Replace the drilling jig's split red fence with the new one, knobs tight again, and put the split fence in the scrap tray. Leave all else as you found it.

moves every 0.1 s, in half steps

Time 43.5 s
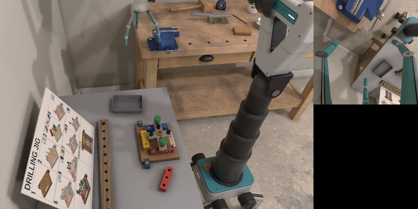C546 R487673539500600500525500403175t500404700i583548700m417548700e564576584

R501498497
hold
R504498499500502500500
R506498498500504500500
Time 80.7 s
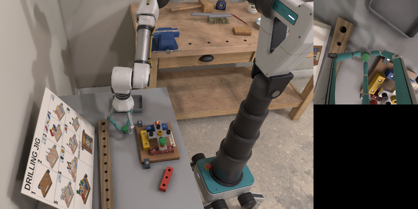C546 R474725436500600500600500509038t500475700i522513700m478512700e504602507

R510460493500510500500
R519454488500524500500
R531454480500554500500
R538458474500584500500e499486503
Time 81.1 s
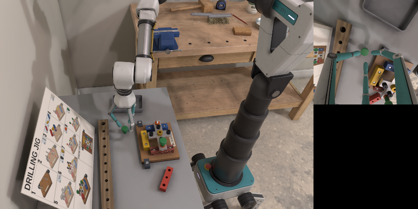C546 R477718434500600500600500494039t500474699i523513699m477513699e504598509

R543464470500610500500e499492496
R545468469500624500500e499496496
R547472469500632500500e499504498
R549474468500636500500e500510494
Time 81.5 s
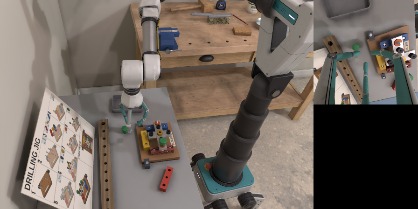C546 R484712429500600500571500429039t500474699i523513699m477513699e504597508

R547474469500636500500e500510494
R548474466499636498500e501510496
R550476466499636498500e501514496
R548474466499638498500e501518489
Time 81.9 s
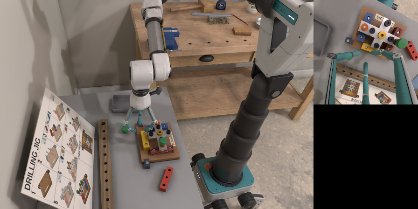C546 R492708423500600500495500400039t500474699i523513699m477513699e504599507

R548476466500638500500e501518491
R548478466500636500500e502522487
R551482468500636500500e502524487
R551482468500636500500e503526482
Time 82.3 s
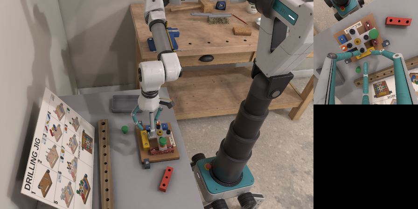C546 R501704417500600500422500438039t500474699i523513699m477513699e504602504

R550482466500636500500e504528484
R550484466500636500500e505530482
R550486466500628500500e506532477
R548490466500618500500e506532479
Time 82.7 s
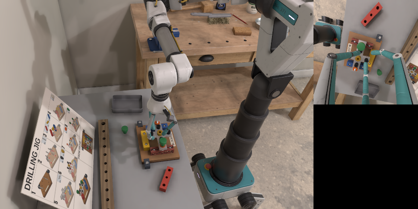C546 R509702411500600500401500515039t500474699i523513699m477513699e505608500

R542496472500590500500e505528484
R531502480500562500500e505524490
R517502488500534500500e503514497
hold
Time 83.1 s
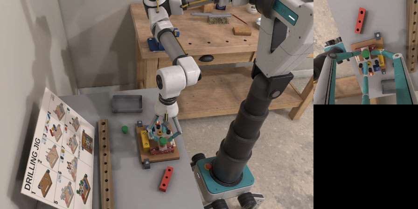C546 R515702408500600500418500557039t500474699i523513699m477513699e506612497

hold
hold
R502512499500506500500
R502526499500512500500
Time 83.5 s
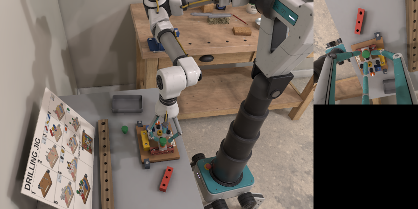C546 R515702407500600500419500559039t500474699i523513699m477513699e506613497

R502534499500518500500
R502530499500518500500t500503500i498499500m502499500
R504518499t500505500i493497500m504498500
Ri496498500
